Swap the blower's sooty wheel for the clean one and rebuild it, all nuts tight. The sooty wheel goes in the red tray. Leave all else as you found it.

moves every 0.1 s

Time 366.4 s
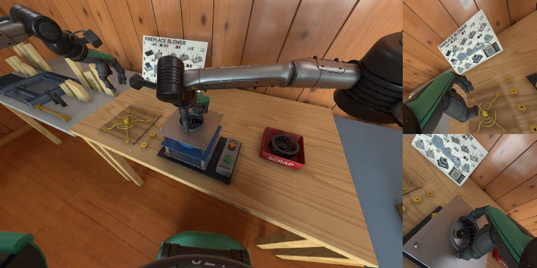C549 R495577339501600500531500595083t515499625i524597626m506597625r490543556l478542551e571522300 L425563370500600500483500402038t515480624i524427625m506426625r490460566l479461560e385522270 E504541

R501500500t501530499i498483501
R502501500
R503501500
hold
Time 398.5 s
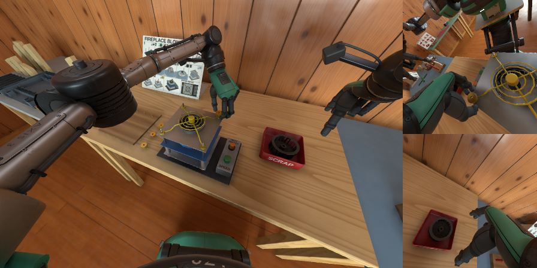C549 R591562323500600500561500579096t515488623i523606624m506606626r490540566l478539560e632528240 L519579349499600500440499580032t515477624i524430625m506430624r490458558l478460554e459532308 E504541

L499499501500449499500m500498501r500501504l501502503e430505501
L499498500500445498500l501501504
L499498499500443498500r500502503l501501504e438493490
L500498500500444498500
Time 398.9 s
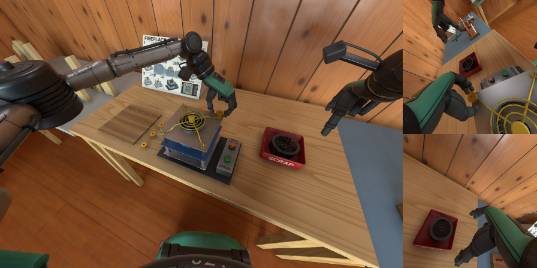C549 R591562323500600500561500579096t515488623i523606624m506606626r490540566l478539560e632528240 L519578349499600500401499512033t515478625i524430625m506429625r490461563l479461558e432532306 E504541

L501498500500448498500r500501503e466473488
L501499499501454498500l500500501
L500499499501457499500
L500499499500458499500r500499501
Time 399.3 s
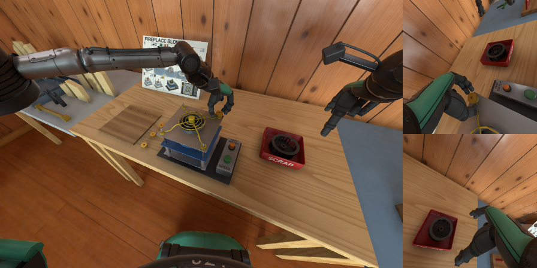C549 R591562323500600500562500579096t515488623i523606624m506606626r490540566l478539560e632528240 L519579349499600499416499446033t515478625i524430625m506429625r490461565l478461559e422521302 E504541

L501499500500458499500r500499501e507486500
L501500500500456499500r500499501e513496504
L501499500500450500500
L501499500500445500500
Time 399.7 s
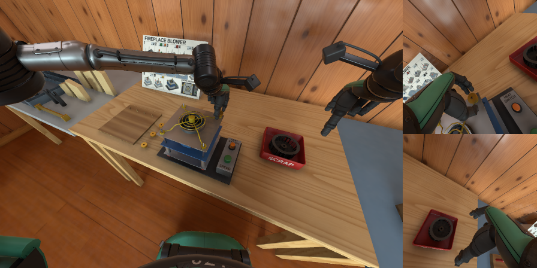C549 R591562323500600500561500579096t515488623i523606624m506606626r490540566l478539560e632528240 L519578349501600499471499404033t515478625i524430625m506429625r490460566l478461559e428516303 E504541

L501499500501443500500
L501499500500443500500e551496507
L501499500500443501500
L500500499499443501500e555499500
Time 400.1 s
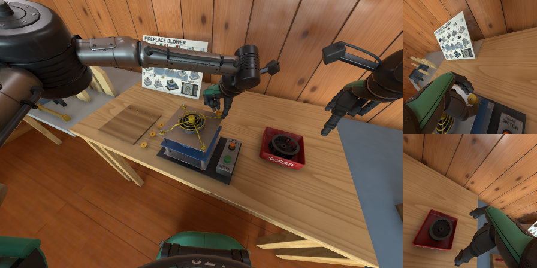C549 R591562323500600500562500579096t515488623i523606624m506606626r490540566l478539560e632528240 L520578349501600500553499415033t515478625i524430625m506429625r490460566l478461559e447515306 E504541

L500501499499443501500
L501499500500443501500e549524497
L501500498499442500500e549523494
L499502498498449500500e544505488
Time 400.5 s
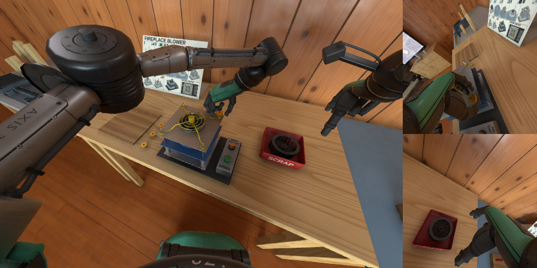C549 R591562323500600500562500579096t515488623i523606624m506606626r490540566l478539560e632528240 L520578349501600500599499483033t515478625i524430625m506429625r490460566l478461559e468521305 E504541

L500500499499472500500
L500498499500491500500
hold
hold
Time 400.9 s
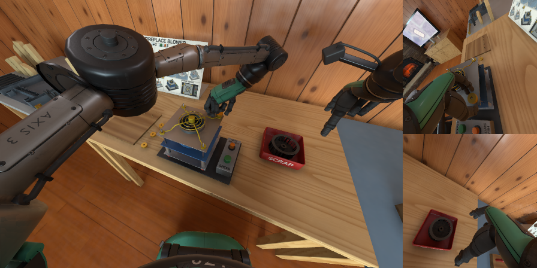C549 R591562323500600500561500579096t515488623i523606624m506606626r490540566l478539560e632528240 L520578349500600500600500499033t515478625i524430625m506429625r490460566l478461559e475521303 E504541

L500499500500501500500t500495500i500503500m500504500
Lt500494500i500504500m500505500
Lm500505500
L499500500500501500500t500495500i500504500m500505500
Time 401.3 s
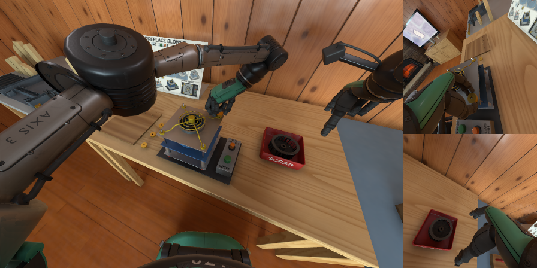C549 R591562323500600500561500579096t515488623i523606624m506606626r490540566l478539560e632528240 L520578349500600500600500498023t515472625i524433625m506434625r490460566l478461559e475521303 E504541

L499500500500502500500t500495500i500504500m500505500
L500500500500503500500t500500499m500501500
L500500499500509500500t500500499i500504500
L500500499500518500500t500495499i500501500m500503499e485501506
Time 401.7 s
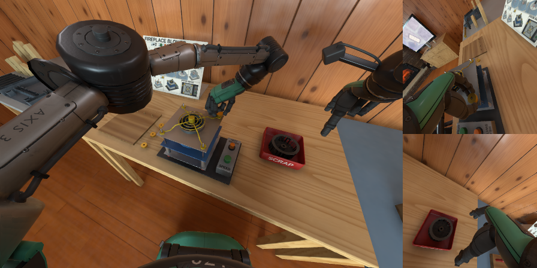C549 R591562323500600500561500579096t515488623i523606624m506606626r490540566l478539560e632528240 L519578349500600500600500492022t515472624i524436625m506435626r490460566l478461559e473520303 E504541

L500500500500534500500t500488498i499503499m500506498r500500499l501499499e471501509
L500500500500548500500t500484496i499504498m500507497r500500497l501499497
L500499500501555500500t500484496i499506498m500508497
L499499500501557501500t500484495i499507498m499509497r500500497
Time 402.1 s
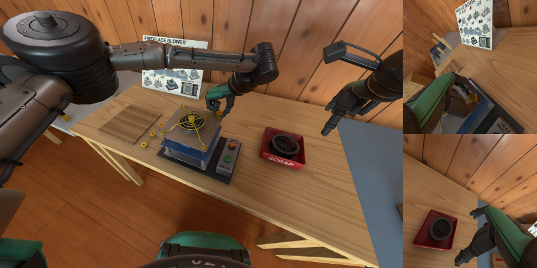C549 R591562323500600500561500579096t515488623i523606624m506606626r490540566l478539560e632528240 L520578349500600500567500426019t516470625i524437625m507436625r490460563l479460557e458518307 E504541

L499499500501557501500t501482494i499507498r500500497l500500498
L500499501500556500500l500500498
L499499501500556500500m500509496r500500497l500499498
L499499501500556500500t500482495r500499497l500499498e452506492
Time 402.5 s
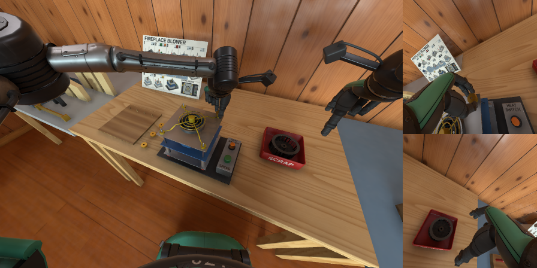C549 R591562323500600500561500579096t515488623i523606624m506606626r490540566l478539560e632528240 L520578348499600499488499401018t516470624i523437625m506437625r490460560l479460554e436518306 E504541

L499499501500555500500
L500499501500553499500t499483495r500499498l500499498
L500499501500549499500e478512494
L500499501500545499500
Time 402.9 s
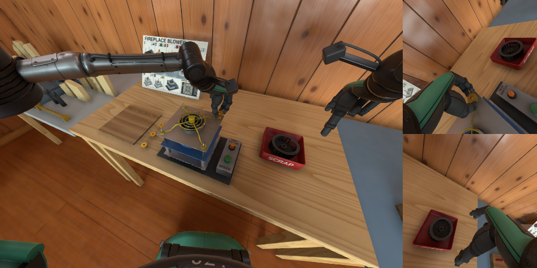C549 R591562323500600500561500579096t515488623i523606624m506606626r490540566l478539560e632528240 L519579348499600500422499437018t516470625i524437625m506436625r490459557l478458552e423522303 E504541

L500499502500543499500r500499499l500500499
L500500502500544499500e506519504
L500500502499545500500
L500500502499548500500t498483494r499499499
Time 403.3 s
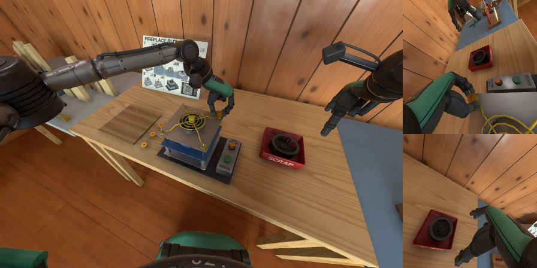C549 R591562323500600500561500579096t515488623i523606624m506606626r490540566l478539560e632528240 L519578349499600501401499490018t516470625i524437625m506437625r490458557l478459551e425530304 E504541

L501500502499553500500e542514511
L501501501499556500500
L501501500499557500500
L501501500499550501500
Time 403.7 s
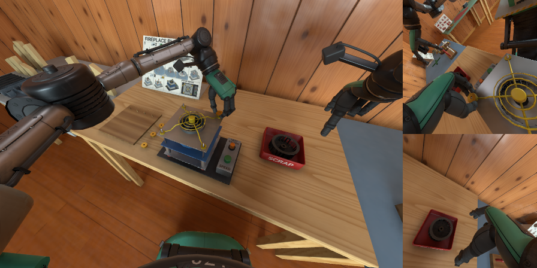C549 R591562323500600500562500579096t515488623i523606624m506606626r490540566l478539560e632528240 L519579349501600501431500572018t516469624i524436625m506436625r490457556l478458551e446534308 E504541

L501500499499540501500
L501501499499533501500
L501501499500529501500t497484495i499508498
L501500499500517502500
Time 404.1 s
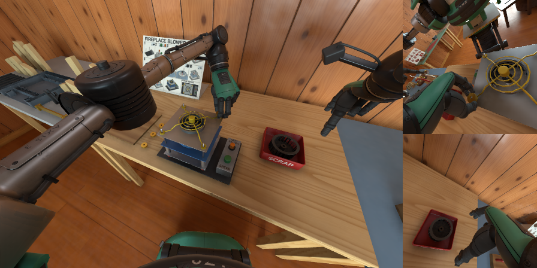C549 R591562323500600500562500579096t515488623i523606624m506606626r490540566l478539560e632528240 L519578349501600501471500596018t516469624i524437625m506436625r490457556l478458551e470532306 E504541

hold
L501500499499501501500
hold
hold
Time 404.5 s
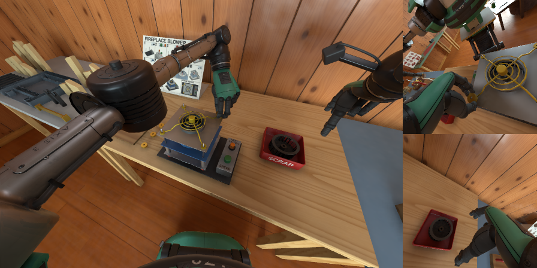C549 R591562323500600500561500579096t515488623i523606624m506606626r490540566l478539560e632528240 L519578349500600500473500596018t515469624i524437625m506436625r490457556l478458551e475531304 E504541

Lt499489497i499505499m500507498
Lt500497499i500501499m500502499
L501501499500498500500t500501500i500499500m500499500
L501501499500496500500t500501500i500499500m500499500
L501500499499490500500t499501500i500498500m500498500
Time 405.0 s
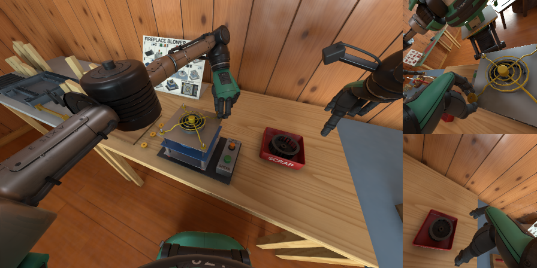C549 R591562323500600500561500579096t515488623i523606624m506606626r490540566l478539560e632528240 L519578349500600501471499596021t515471624i524436625m506434626r490457556l478458551e472531305 E504541

L501500500499482500500t500502500i500497500m500497500e467502509
L500500500500469500500t499505500i500494500m500495500r500501502l500500501
L499500500500457499500t500506500i500494500r500500504
L498498500499449498500t500504500i500497500r500501503l501502505e429505501
